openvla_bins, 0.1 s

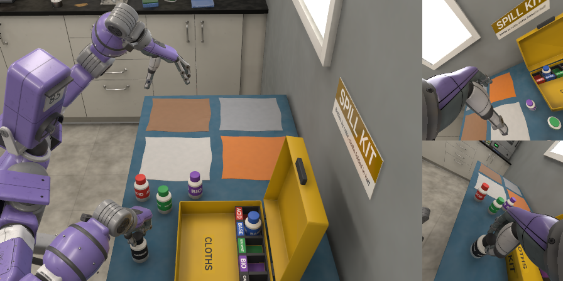R -208 271 1181, 0 79 62, 36 -58 73, 25, tips 14 25 124, 24 65 126, 6 65 125, -10 41 58. L -129 -170 1225, 0 78 62, -96 17 -21, 96, tips 15 12 123, 21 -106 124, 4 -106 125, -13 -107 122. Base. Camera 1838, 0 -78 -62

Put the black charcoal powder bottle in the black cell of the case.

128 127 127 128 128 128 27 128 128 128 128 128 128 128 128 128 128 128 128 128 128 128 128 128 128 255 128 128 128 128 128 128 128 128 128 128 128 128 128 128 128
